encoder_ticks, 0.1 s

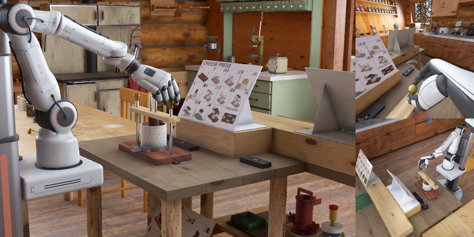R joints -7 -28 141 -66 44 113, 522 -41 248, 55 18 -82, 34 -94 2, 16, tips 21 42 176, 21 93 178, 10 64 89, -14 61 79, -31 60 72. Torso joints 453. Base. Camera -691 -1715 567, 59 79 -18, 80 -60 0
1969,1733,3653,1301,2546,3338,16,21,42,176,21,93,178,10,64,89,-14,61,79,-31,60,72,453,0,0,2048

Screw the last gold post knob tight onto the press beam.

1968,1734,3651,1300,2550,3335,26,21,33,176,21,101,178,10,63,94,-14,60,83,-31,58,76,453,0,0,2048
